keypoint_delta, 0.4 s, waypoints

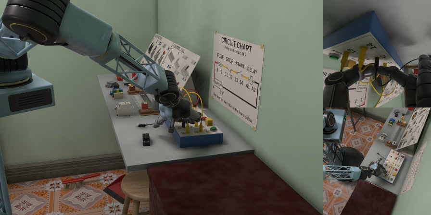R 82 487 1211, 26 68 68, -95 4 32, 3, tips 0 -16 158, 30 108 170, 0 11 160, -30 95 176. Camera 565, 0 34 94, 100 0 0

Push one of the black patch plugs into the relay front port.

R500501500496501501504500498t500515491i500500500m500477485r500500500
